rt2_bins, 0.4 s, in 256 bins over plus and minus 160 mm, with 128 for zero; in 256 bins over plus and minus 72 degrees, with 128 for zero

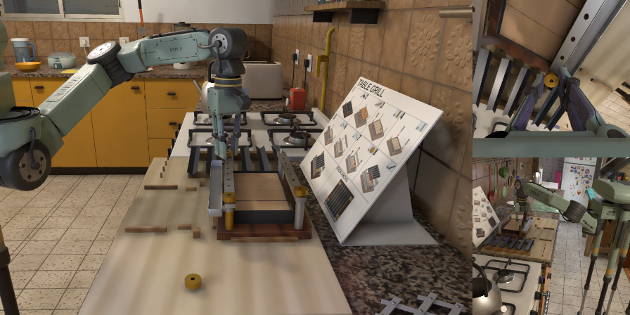R 693 1 105, 0 0 -100, -97 -26 0, 24. Base. Camera 481 -860 401, 25 91 -34, 97 -26 1

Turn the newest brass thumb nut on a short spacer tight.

0 128 128 128 128 128 116 222 128 128 128
